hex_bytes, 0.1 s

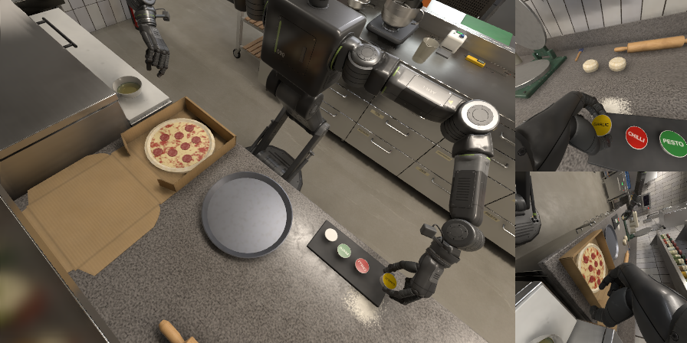R -303 602 765, -31 85 -42, 80 0 -59, 21, tips 15 22 124, 15 72 125, 6 43 75, -10 40 66, -21 39 60. L 458 697 89, -40 91 8, 20 0 98, 35, tips 15 -22 124, 24 -72 125, 6 -73 126, -10 -42 58, -21 -40 53. Base. Camera 765, 10 85 52, 99 -12 0

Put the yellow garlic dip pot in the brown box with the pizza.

8018057FC800800800C808008008008008008008008008008008008008008008008BF80181E800800800CB4800800800800800800800800800800800800800800800800800800
